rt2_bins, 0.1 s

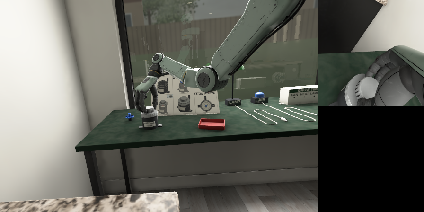R 670 -29 887, 0 0 -100, 19 98 0, 48, tips 23 22 149, 32 87 150, 8 89 150, -14 52 68. Base. Camera 83 564 1104, 63 -73 -25, -77 -63 -9

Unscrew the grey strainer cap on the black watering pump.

0 129 128 128 129 128 124 149 128 127 128 128 128 128 128 129 128 128 128 128 128 128 128
